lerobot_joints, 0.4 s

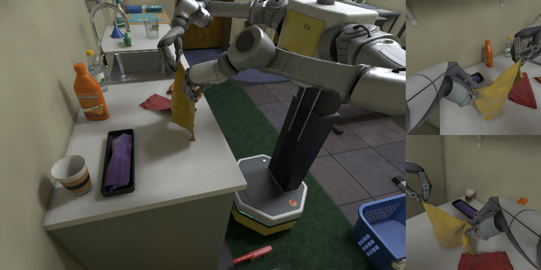R joints 71 57 -61 124 62 -56 75, 615 -36 1168, -9 40 -91, 93 35 6, 0, tips 17 43 135, 27 52 135, 8 55 137, -11 52 131. L joints 68 80 -66 135 58 -47 83, 585 167 1168, 1 -41 -91, -98 17 -9, 0, tips 18 -47 133, 26 -60 136, 6 -57 134, -11 -54 132. Torso joints 793. Base. Camera 738 733 1505, -23 -72 -66, -96 28 3
{"right_j1.pos": 71.2, "right_j2.pos": 57.5, "right_j3.pos": -61.1, "right_j4.pos": 123.8, "right_j5.pos": 61.8, "right_j6.pos": -56.4, "right_j7.pos": 74.6, "right_grip.pos": 0, "right_thumb_x.pos": 17.2, "right_thumb_y.pos": 43.1, "right_thumb_z.pos": 135.4, "right_index_x.pos": 26.8, "right_index_y.pos": 52.3, "right_index_z.pos": 135.2, "right_middle_x.pos": 8.1, "right_middle_y.pos": 54.6, "right_middle_z.pos": 136.7, "right_ring_x.pos": -11.2, "right_ring_y.pos": 51.7, "right_ring_z.pos": 131.4, "left_j1.pos": 68.3, "left_j2.pos": 80.1, "left_j3.pos": -65.8, "left_j4.pos": 134.9, "left_j5.pos": 57.9, "left_j6.pos": -47.2, "left_j7.pos": 82.6, "left_grip.pos": 0, "left_thumb_x.pos": 18.1, "left_thumb_y.pos": -47.2, "left_thumb_z.pos": 132.8, "left_index_x.pos": 25.7, "left_index_y.pos": -59.5, "left_index_z.pos": 135.7, "left_middle_x.pos": 6.0, "left_middle_y.pos": -56.7, "left_middle_z.pos": 134.1, "left_ring_x.pos": -11.3, "left_ring_y.pos": -53.7, "left_ring_z.pos": 131.7, "t1.pos": 792.7, "forward.pos": 0.0, "left.pos": 0.0, "turn_left.pos": 0.0}

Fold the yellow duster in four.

{"right_j1.pos": 77.0, "right_j2.pos": 52.7, "right_j3.pos": -65.4, "right_j4.pos": 117.4, "right_j5.pos": 60.8, "right_j6.pos": -62.9, "right_j7.pos": 70.5, "right_grip.pos": 0, "right_thumb_x.pos": 19.8, "right_thumb_y.pos": 67.1, "right_thumb_z.pos": 125.9, "right_index_x.pos": 21.9, "right_index_y.pos": 40.4, "right_index_z.pos": 129.5, "right_middle_x.pos": 6.3, "right_middle_y.pos": 45.1, "right_middle_z.pos": 131.8, "right_ring_x.pos": -11.2, "right_ring_y.pos": 51.6, "right_ring_z.pos": 131.4, "left_j1.pos": 72.9, "left_j2.pos": 75.7, "left_j3.pos": -69.0, "left_j4.pos": 130.2, "left_j5.pos": 57.7, "left_j6.pos": -54.6, "left_j7.pos": 82.7, "left_grip.pos": 0, "left_thumb_x.pos": 19.1, "left_thumb_y.pos": -63.2, "left_thumb_z.pos": 125.8, "left_index_x.pos": 22.8, "left_index_y.pos": -47.8, "left_index_z.pos": 131.1, "left_middle_x.pos": 6.5, "left_middle_y.pos": -53.8, "left_middle_z.pos": 132.8, "left_ring_x.pos": -11.3, "left_ring_y.pos": -54.0, "left_ring_z.pos": 131.7, "t1.pos": 792.5, "forward.pos": 0.0, "left.pos": 0.0, "turn_left.pos": 0.0}
